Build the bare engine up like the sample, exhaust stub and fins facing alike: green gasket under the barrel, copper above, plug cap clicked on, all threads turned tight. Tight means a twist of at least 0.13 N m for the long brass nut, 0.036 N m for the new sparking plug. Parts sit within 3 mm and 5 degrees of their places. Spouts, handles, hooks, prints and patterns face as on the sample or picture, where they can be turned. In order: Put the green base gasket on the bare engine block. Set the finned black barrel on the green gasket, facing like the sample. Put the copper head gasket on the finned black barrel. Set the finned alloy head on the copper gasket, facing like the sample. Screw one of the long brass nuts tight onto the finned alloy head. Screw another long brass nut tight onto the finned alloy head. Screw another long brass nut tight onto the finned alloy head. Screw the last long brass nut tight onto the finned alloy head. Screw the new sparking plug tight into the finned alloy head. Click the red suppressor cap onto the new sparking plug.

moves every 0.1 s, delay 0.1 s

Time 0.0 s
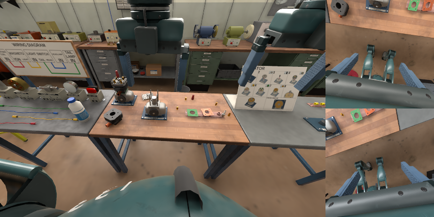C542 R561529305500600499599500483110e612488252 L494531310500600500599500483110e421490304 E509543

hold
B502502503
B508507511
B516514522
B523521533
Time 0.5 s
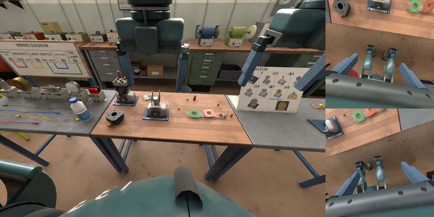C542 R561529305500600500599500483110e612488251 L494531310500600501599500483110e422490304 E509543

B530527542
B535531549
B539535555
B540538557
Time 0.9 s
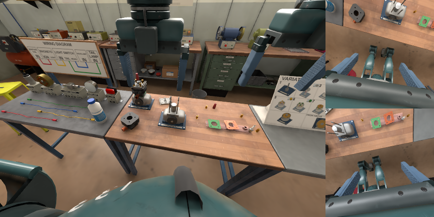C542 R561530305500600499599500483110e614488248 L494531310500600500599500483110e424490303 E509543

B540538558
B539537557
B536534552
B532530547
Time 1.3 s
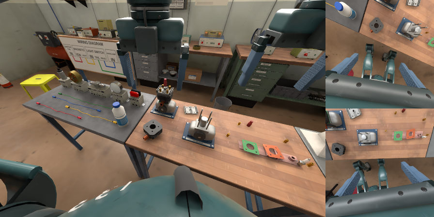C542 R561530305500600499599500483110e614488248 L494531310500600500599500483110e424490303 E509543

B527524539
B520518529
B512511517
B505504507
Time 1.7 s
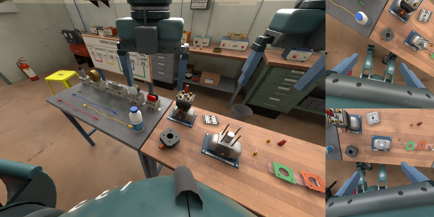C542 R561530305500600499599500483110e613488250 L494531310501600500599499483110e422490303 E509543

hold
hold
hold
hold
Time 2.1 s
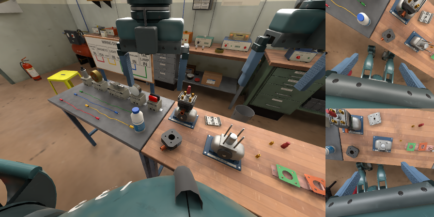C542 R561530305500600499599500483110e612488252 L494531310500600500599500483110e421490304 E509543

E497500
E480501
E450502
E415504
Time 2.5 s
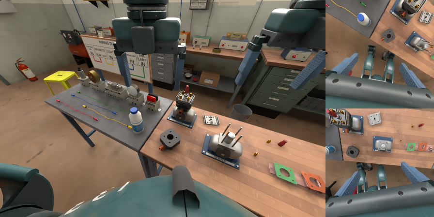C542 R558529308500600499599500487110e611488256 L491531310500600500599500487110e418490301 E507543

E386505
E370506
E370506
E386506
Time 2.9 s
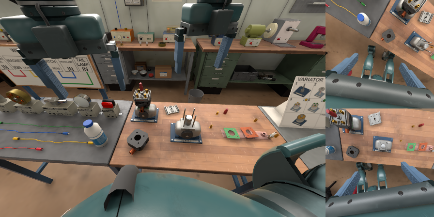C544 R518529326500600499595500532110e588487304 L457531299500600500595500532110e395489258 E481544

E417504
hold
hold
hold
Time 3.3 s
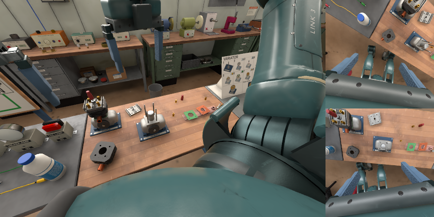C545 R484529327501600500578500562110e557487330 L436530280500600500578500562110e391489221 E461545

hold
hold
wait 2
R504505502500501500500 L495502497
R509512505500502500495 L488504492500499500500
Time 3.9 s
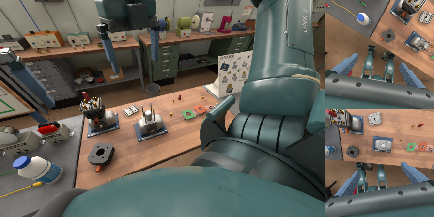C545 R483529327501600500577500563110e556487331 L435530280500600500577500563110e392489220 E460545

R517522510500503500500 L476508485500498500500
R523530514500504500493 L466511479500497500500
R529537517500504500500 L458514474500496500500e482518462
R532541519500505500495 L454515471499496500500e484520458
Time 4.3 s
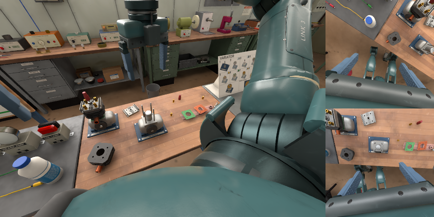C545 R490539332500600500580500559100e563493333 L424534273500600501575499566110e386494212 E460545

R533542520500505500500 L453515470499496500500e486523458
R533543520500506500495 L453516471500496500500e489525459
R533543520501506500500 L453516471500496500500e493523460
R533543520501505500495 L453515470499496501500
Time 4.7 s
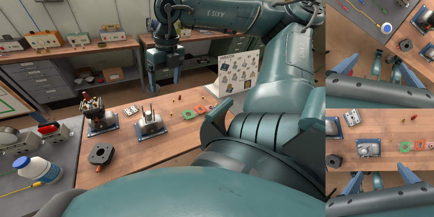C545 R504557339500600499585500553090e577507334 L404541261501600501571499570110e380503194 E460545

R533542520500505500500 L453515470499496501500
R533542519500506500496 L452516471500496500500
R533542519500506499500 L452515471500496500500
R533543520501505499495 L453515471499496501500
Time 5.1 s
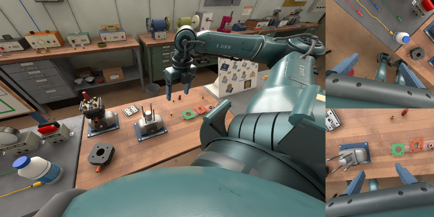C545 R518575347500600499589501546081e589524330 L384547249501600501567499574110e379513179 E460545

R533543520501505500500 L457515473499496501500
R533542519500505500496 L463515477500496501500
R531540518500505500500 L477515485
R526536516501505500500e510507488 L491514494500499500500
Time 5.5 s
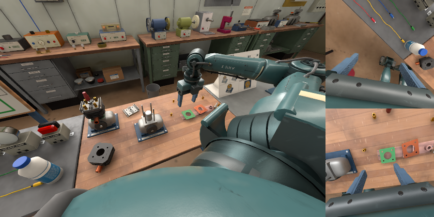C545 R532593355500600499592500540072e598536322 L367554238500600500563499578110e380521169 E460545

R516529510501504500500e505500495 L498509499
R506519504e501497500 L500504500
R500509501500501500500
hold
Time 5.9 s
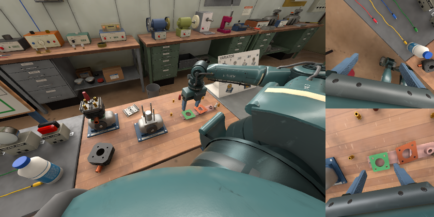C545 R538603358500600500593500536072e601537319 L366557237501600500562499578110e381523167 E460545

L500499501
Le501495499
hold
hold
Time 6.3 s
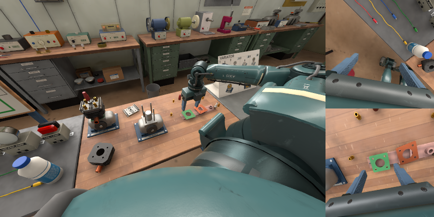C545 R538603358500600500594500535072e601537319 L366557238500600500562500578110e381523167 E460545

hold
R500506500
R501514499
R501523499
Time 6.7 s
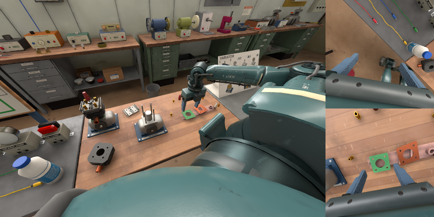C545 R538605358500600500594500535072e600537319 L366557238500600500563499578110e381522167 E460545

R501528500
R501525500
R500517500
R500508500
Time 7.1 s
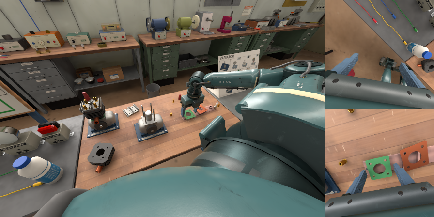C545 R538615358500600500594500535072e599536321 L366557238500600500563499578110e381522167 E460545

hold
hold
hold
R499500499500500500489
hold
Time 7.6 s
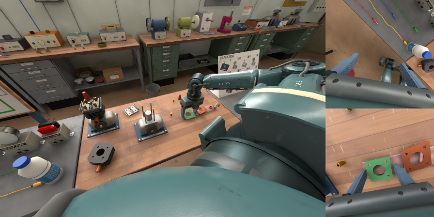C545 R538617358500600500594500535072e599536321 L366557238500600500563499578110e381522167 E460545

R500500500
hold
hold
hold
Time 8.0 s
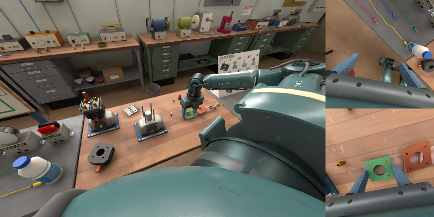C545 R538617358500600500594500535062e598536321 L366557238500600500563499578110e381522167 E460545

hold
hold
R500497500
R500494500
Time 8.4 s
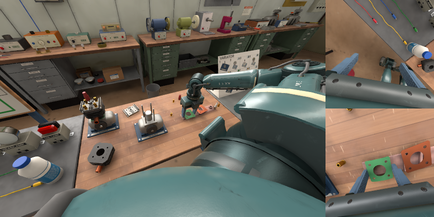C545 R538617358500600500594500535062e598536321 L366557238500600500563499578110e381522167 E460545

R500492500
R500493500
hold
R500499500
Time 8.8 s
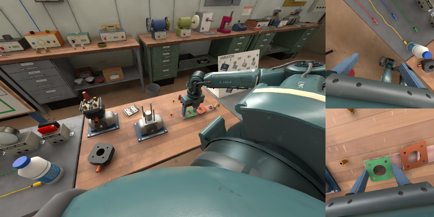C545 R538614358500600500594500535062e599536321 L366557238500600500563499578110e381522167 E460545

hold
hold
R500493500
R500485500
R499471500
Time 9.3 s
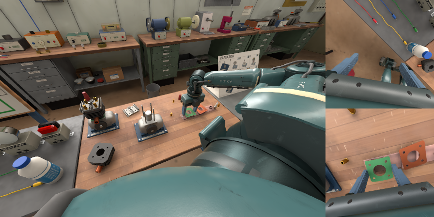C545 R538612358500600500594500535062e599536320 L366557238500600500563499578110e381522167 E460545

R498459499
R492450496
R485450492
R472456488500499499500
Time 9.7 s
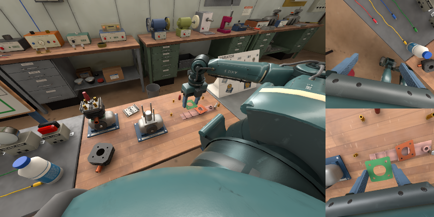C545 R536594357500600500594500535062e601537319 L366557238500600500563499578110e381522167 E460545

R461464484
R454474481
R451481480
R449484479
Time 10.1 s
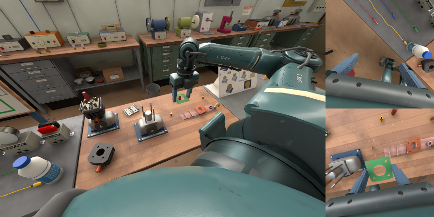C545 R520580351501600500593499536062e593531327 L366557238500600500563500578110e381522167 E460545

R448484478e459475526
R449484479
R450485480
R453487480
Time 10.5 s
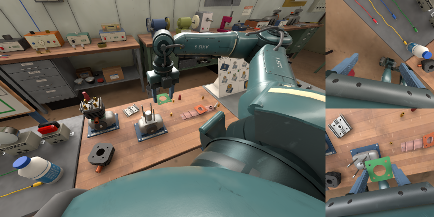C545 R498574342501600501593499535062e575521339 L366557238500600500563500578110e381522167 E460545

R458490483
R473499489
R489509496
R499509500
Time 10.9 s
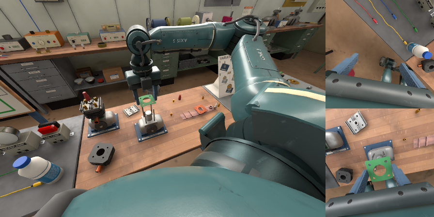C545 R484572336501600500594499535062e558516344 L366557238500600500563499578110e381522167 E460545

R500504500
hold
hold
hold
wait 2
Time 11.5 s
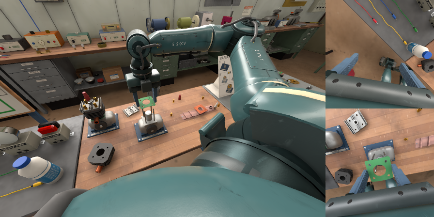C545 R484573336501600500593499536062e558516344 L366557238500600500563499578110e381522167 E460545

R501500500
hold
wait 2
R500504501
R501510501499500500500
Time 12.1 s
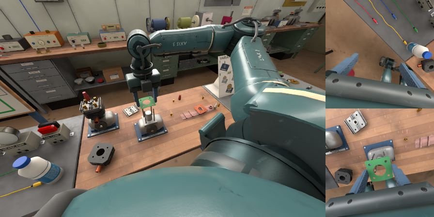C545 R484573336501600500593499536062e558517344 L366557238500600500563499578110e381522167 E460545

R501515500e500502500
R501516500
R500513500
R500510500
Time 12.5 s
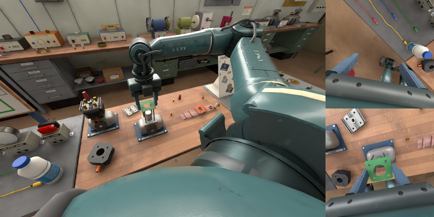C545 R484579337501600500593500536062e558517345 L366556238500600500563499578110e381522167 E460545

R500507500
R500506500
R500504500
R500502500
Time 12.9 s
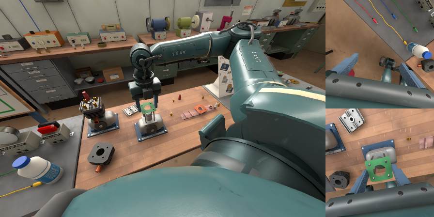C545 R484582336501600500593500536062e558519345 L366556238500600500563499578110e381522167 E460545

hold
hold
R500505500
R500510500
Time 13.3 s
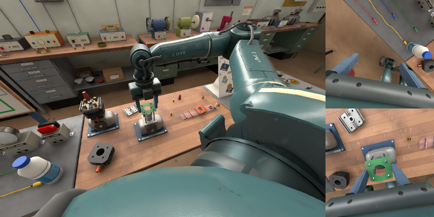C545 R484582336501600500593500536062e558519345 L366556238500600500563499578110e381522167 E460545

R500515500
R500518500
R500520500
R500520500
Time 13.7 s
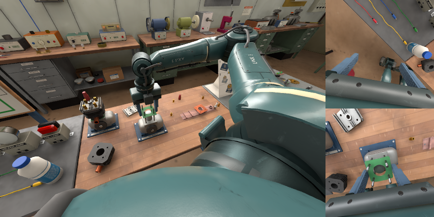C545 R484589336501600499593500536062e557521345 L366556238500600500563499578110e381522167 E460545

R500519500
R499518500
R500514501
R500510501
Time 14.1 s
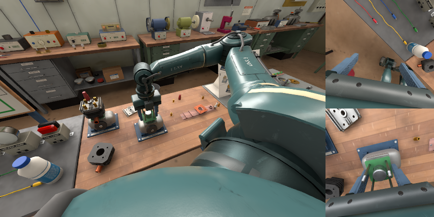C545 R484597336501600500593499536062e556524346 L366556238500600500563499578110e381522167 E460545

R500505500
hold
hold
hold
R500499500500500500512
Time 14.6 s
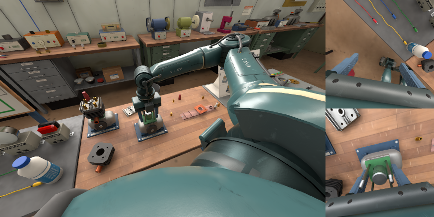C545 R484599336501600500593500536062e556526346 L366556238500600500563499578110e381522167 E460545

hold
hold
hold
R500497500
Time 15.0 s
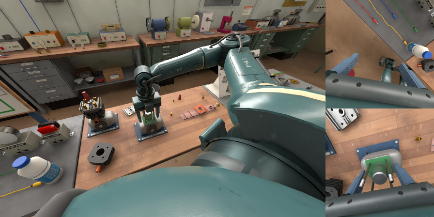C545 R484598336501600500593500536074e556526346 L366556238500600500563499578110e381522167 E460545

R500492500
R500483500e503491499
R500473500e504487498
R500465500e504485497
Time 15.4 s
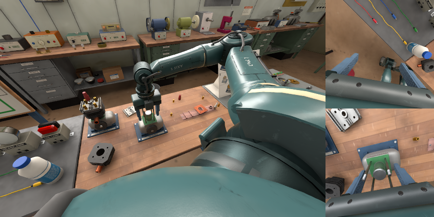C545 R484594336500600500593500536074e556525346 L366557238500600500563499578110e381522167 E460545

R501462500500502499500e504487497
R499457499500504500507e502484496
R497453496500507500500e498481496
R488462489500509500504e487481498
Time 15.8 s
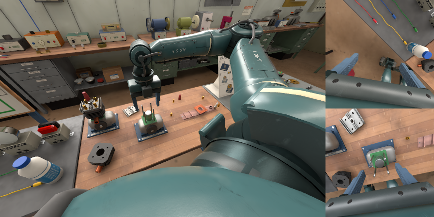C545 R484577336500600500595500532081e558518345 L366557238500600500563500578110e381522167 E460545

R474486479500509500500e470486502
R464508471500509500503e457492504
R461519468499509500500e452496503
R462523469499508500503
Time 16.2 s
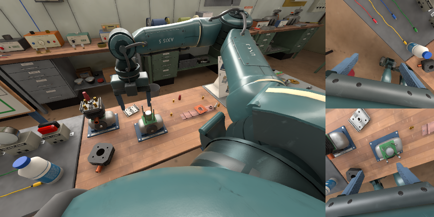C545 R472572327500600500598500519087e547512345 L366557238500600500563500578110e381522167 E460545

R463524470500508500500
R462524469500508501503
R462524469500508501500
R463524469500507501503
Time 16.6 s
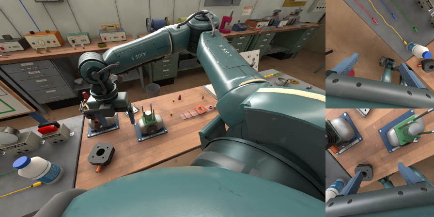C545 R457582315500600500600500507093e526513345 L366557238500600500563500578110e381522167 E460545

R463523469500507500500e452508485
R465523471500507501500e456508483
R468522474500507501500
R477520482500506501500
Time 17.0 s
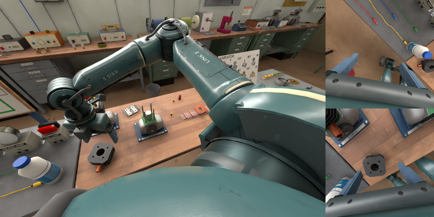C545 R442592302500600500600500497096e506516339 L366557238500600500563500578110e381522167 E460545

R489516491500504501500
R498511498500502500503
R500505500
hold
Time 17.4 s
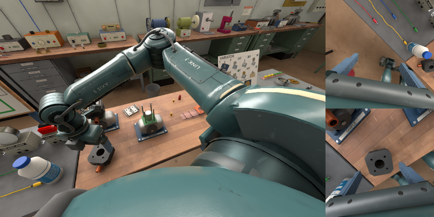C545 R437598299501600500600499491099e498521335 L366557238500600500563500578110e381522167 E460545

hold
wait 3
R500504501
R501510501
R501516501
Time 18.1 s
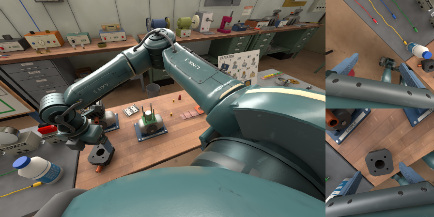C545 R437598299500600500600500491099e498521335 L366557238500600500563499578110e381522167 E460545

R500519501500500501500
R500519501
R500518500
R500515500
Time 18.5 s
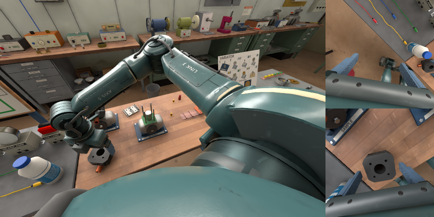C545 R437606299500600500600500491099e498525336 L366557238500600500563499578110e381522167 E460545

R500511500
R500506500
hold
hold
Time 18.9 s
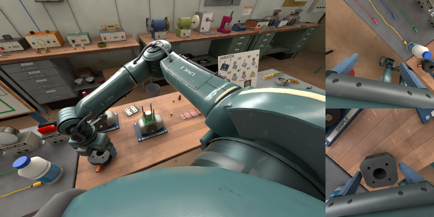C545 R437611299500600500600500491099e497528335 L366557238500600500563499578110e381522167 E460545

hold
R500500500500500500492
hold
R500500500500500500492
R500500500500500500492
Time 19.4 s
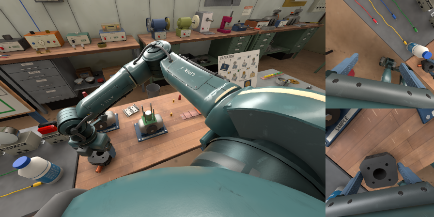C545 R437611299500600500600500492091e497528335 L366557238500600500563499578110e381522167 E460545

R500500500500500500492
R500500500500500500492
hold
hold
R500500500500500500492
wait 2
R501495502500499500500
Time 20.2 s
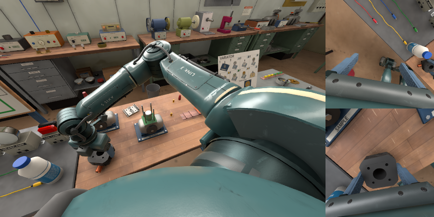C545 R437611299500600500600501491081e497528335 L366557238500600500563499578110e381522167 E460545

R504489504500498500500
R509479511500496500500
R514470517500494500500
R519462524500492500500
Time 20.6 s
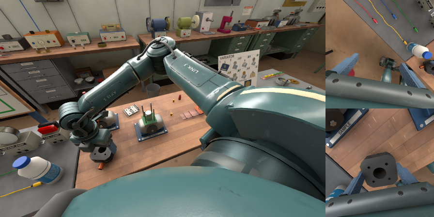C545 R440606302500600500600500496082e500526337 L366557238500600500563499578110e381522167 E460545

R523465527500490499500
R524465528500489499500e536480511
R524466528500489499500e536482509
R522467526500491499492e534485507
